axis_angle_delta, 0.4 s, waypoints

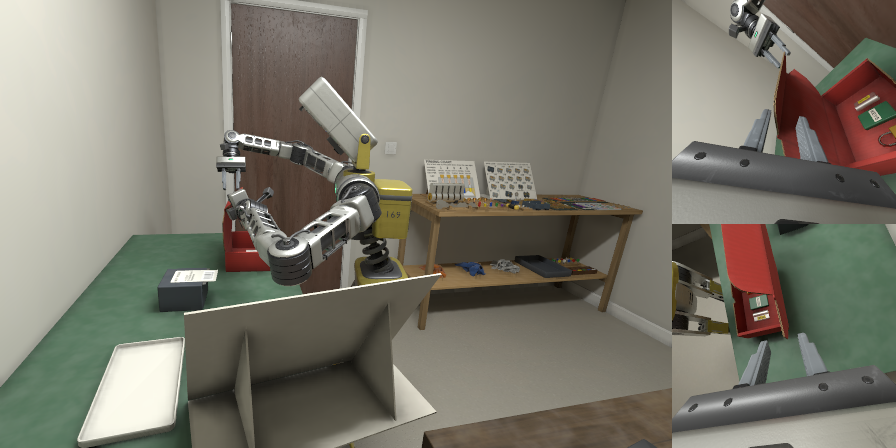R 517 -263 234, -10 54 -84, 99 16 -2, 40. L 436 18 226, 46 -88 -14, -38 -5 -92, 37. Base. Camera 157 1174 517, -4 -96 -28, -100 3 6

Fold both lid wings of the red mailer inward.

right position: 0.0 0.0 0.0
left position: -0.3 5.5 2.0; rotation: 0.18 0.96 0.21 25.5; gripper: 4.1
base: 0.0 0.0 0.0
